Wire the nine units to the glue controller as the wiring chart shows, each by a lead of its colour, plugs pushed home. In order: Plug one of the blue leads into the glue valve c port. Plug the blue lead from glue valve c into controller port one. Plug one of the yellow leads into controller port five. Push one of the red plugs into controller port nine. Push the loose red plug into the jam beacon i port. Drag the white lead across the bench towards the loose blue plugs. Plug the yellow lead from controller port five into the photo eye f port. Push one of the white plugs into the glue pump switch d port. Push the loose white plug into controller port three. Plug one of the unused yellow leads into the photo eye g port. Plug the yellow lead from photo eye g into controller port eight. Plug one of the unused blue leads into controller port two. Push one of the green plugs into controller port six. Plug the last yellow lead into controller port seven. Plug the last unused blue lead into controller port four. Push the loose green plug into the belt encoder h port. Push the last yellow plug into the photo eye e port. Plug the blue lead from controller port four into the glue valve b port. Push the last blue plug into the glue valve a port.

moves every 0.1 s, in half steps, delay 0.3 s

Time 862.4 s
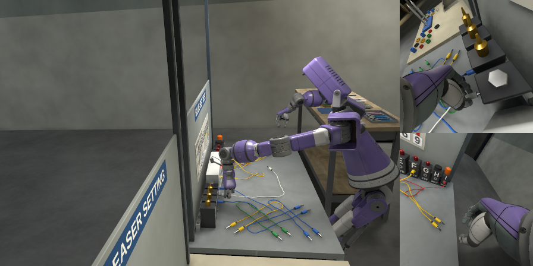C519 R637672774500600500420500560026t515526624i524567625m506567625r490540566e732629769 L524714612497596528491472596008t514466624i524444626m507443625r490458556e588640591

L496498502
hold
hold
Lt503477492i497513496m499509496
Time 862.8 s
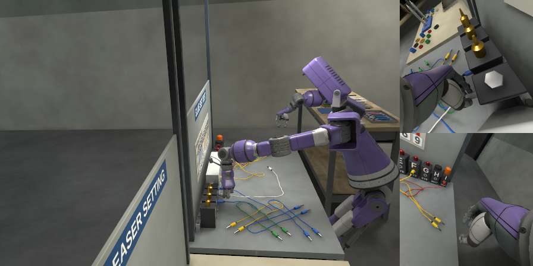C519 R637672774500600500420500560026t515526624i524567625m506567625r490540566e732629769 L523714612497596528491472596008t514466625i524444626m507443625r490458556e588641593

Lt505468486i496517493m499513493
L496500502r500499500
Lt505468486i496518492m498514493
L493500502
L489500504
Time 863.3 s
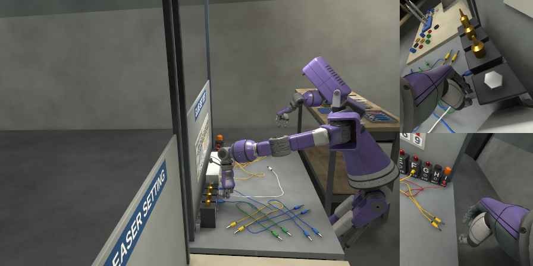C519 R637672774500600500420500560026t515526624i524567625m506567625r490540566e732629769 L523714612497596528491472596007t514465624i524444626m507443625r490458556e588641593

L488498505
L485498505
L484498507
L481498507
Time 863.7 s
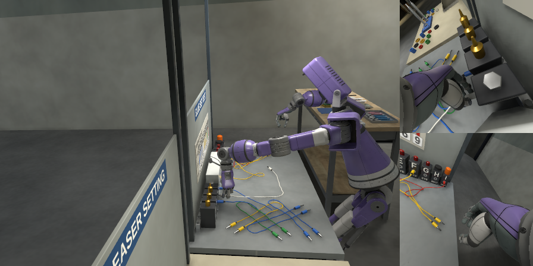C519 R637672774500600500420500560026t515526624i524567625m506567625r490540566e732629769 L522714612497596528490472596006t512465624i527445626m504443625r490457556e588641594

L478498507
L479500509
L484498507
L485498505
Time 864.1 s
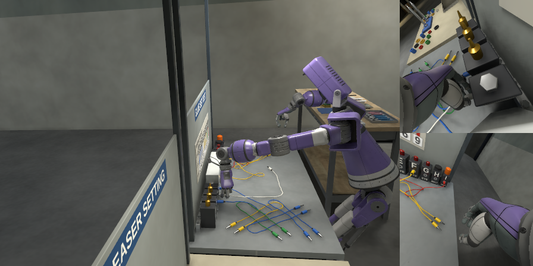C519 R638672774500600500420500560026t515526624i524567625m506567625r490540566e732629769 L521714613497596528490472596006t511465624i527445626m504443625r490457556e587642598

L484498507
L486498507
L489500507
L493500505
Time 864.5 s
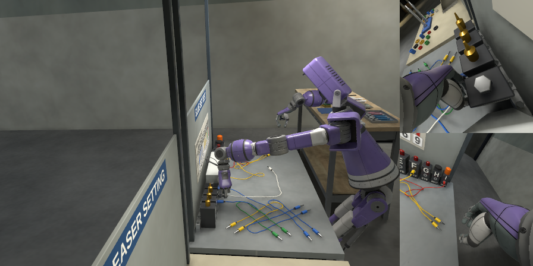C519 R638672774500600500420500560026t515526624i524567625m506567625r490540566e732629769 L519714613498596528490472596006t510465624i527445626m504443625r490457556e587643602

L497500503
L500500503
L500500503
hold
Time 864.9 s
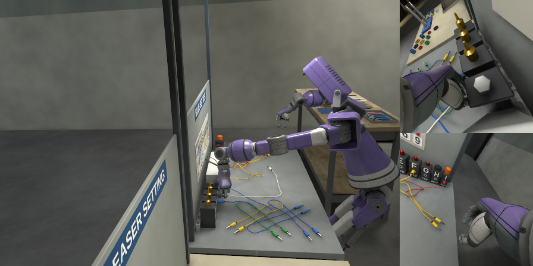C519 R638672774500600500420500560026t515526624i524567625m506567625r490540566e732629769 L519714613497596527490472596006t510465624i527445626m504442625r490457556e587643602

hold
Li493516493
L500496503t506479492i494509496m501509495r500501503
L503490503t504496498i497499499m502499499r500503506
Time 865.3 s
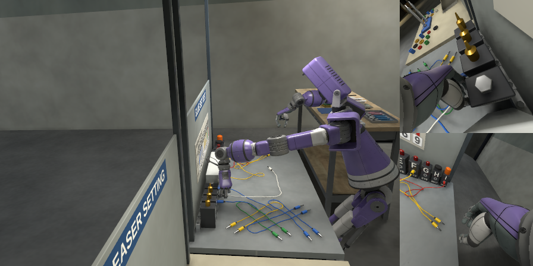C519 R637673774500600500420500560026t515526624i524567625m506567625r490540566e732629769 L519714613497596528490472596006t511465624i528445626m504443625r490457556e587642599

L509482502t504505500i498492500m502494500r500502506
L525468505499504502500t503506500i499493499m501494500r500501506
L542462512497512500500t501505501i499497499m500497500r500501505
L560476525494522500500t500506500i499495499m500495500e511470444
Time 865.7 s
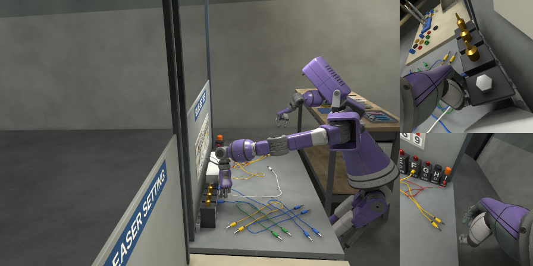C519 R637673774500600500420500560026t515526624i524567625m506567625r490540566e732629769 L519713613497596528491472596008t513464624i525441626m506441625r490459560e587642598

L578492541492532501500t500505500i500496500e512476452
L595506555489540501500e511488462
L604512563489546501500e506494481
L612516569489550504500e503498490
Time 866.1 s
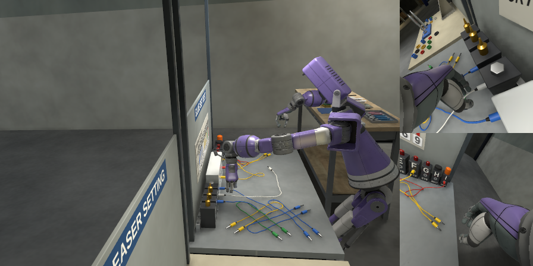C519 R637673774500600500420500560026t515526624i524567625m506567625r490540566e732629769 L530707618498597525503475597021t515471624i523435625m506435625r490460566e589636587

L609516567490550505500e499500504
L613520568489552504500e492506525
L610516568490550505500e489508538
L613516568491550508500e486512551
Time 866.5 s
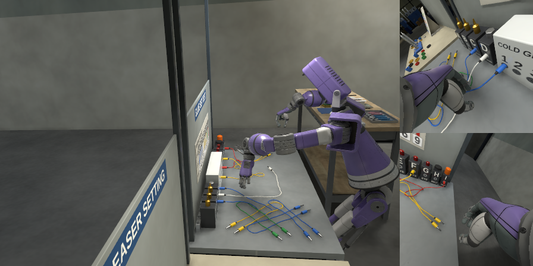C519 R637673774500600500420500560026t515526624i524567625m506567625r490540566e732629769 L553709631502599516537484591026t515474624i524433625m506433625r490460566e590634582

L610514565493548508500e485512564
L597514559495542506500
L583512550495536506500
L559510535498526506500
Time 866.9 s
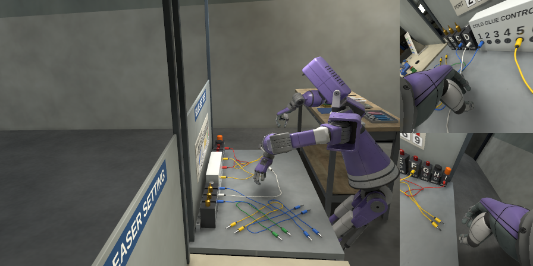C519 R637673774500600500420500560026t515526624i524567625m506567625r490540566e732629769 L577713645501600508569494572026t515474624i524433625m506433625r490460566e588635590

L536506520499516504500
L516502509500508500500
hold
hold
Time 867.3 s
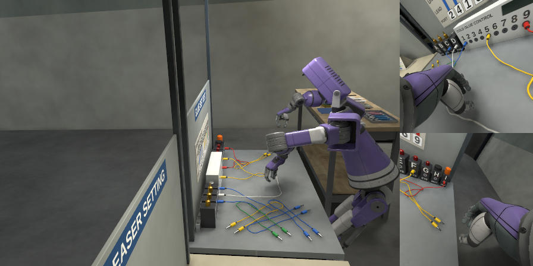C519 R637673775500600500420500560026t515526624i524567625m506567625r490540566e732629769 L593715655497600505585500553026t515474624i524433625m506433625r490460566e586640603

hold
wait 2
B502496496
B504489490
B506482483
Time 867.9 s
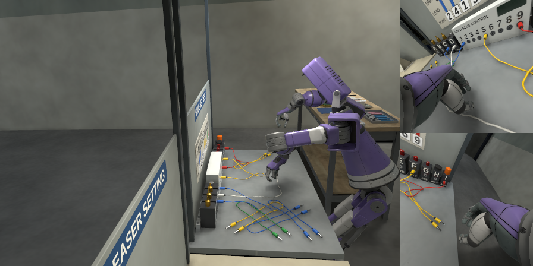C519 R637673774500600500420500560026t515526624i524567625m506567625r490540566e732629769 L595715655498600505586499551026t515474624i524433625m506433625r490460566e586640605

L500500506 B508475477
B509471472
B510468470
B510468470
